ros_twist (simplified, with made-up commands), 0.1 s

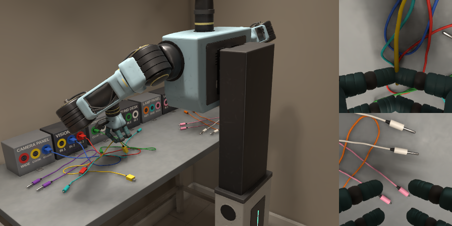R 332 -369 140, 0 0 -100, -26 97 0, 24, tips 19 -20 109, 19 20 109, -19 20 109, -19 -20 109. L 423 82 77, -1 -13 -99, 100 -8 0, 0, tips 19 5 107, 19 -5 107, -19 -4 108, -19 5 108. Base. Camera -559 895 641, 62 -71 -33, -77 -64 -4

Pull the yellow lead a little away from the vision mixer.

right_twist: {linear: {x: 0.000, y: 0.000, z: 0.000}, angular: {x: 0.00, y: 0.00, z: 0.00}}
right_gripper: {position: 0.024}
right_thumb: {thumb_x: 0.000, thumb_y: 0.000, thumb_z: 0.000}
right_index: {index_x: 0.000, index_y: 0.000, index_z: 0.000}
right_middle: {middle_x: 0.000, middle_y: 0.000, middle_z: 0.000}
right_ring: {ring_x: 0.000, ring_y: 0.000, ring_z: 0.000}
left_twist: {linear: {x: -0.153, y: 0.025, z: 0.002}, angular: {x: 0.09, y: -0.07, z: -0.43}}
left_gripper: {position: 0.000}
left_thumb: {thumb_x: 0.000, thumb_y: 0.000, thumb_z: 0.000}
left_index: {index_x: 0.000, index_y: 0.000, index_z: 0.000}
left_middle: {middle_x: 0.000, middle_y: 0.000, middle_z: 0.000}
left_ring: {ring_x: 0.000, ring_y: 0.000, ring_z: 0.000}
cmd_vel: {linear: {x: 0.000, y: 0.000}, angular: {z: 0.00}}
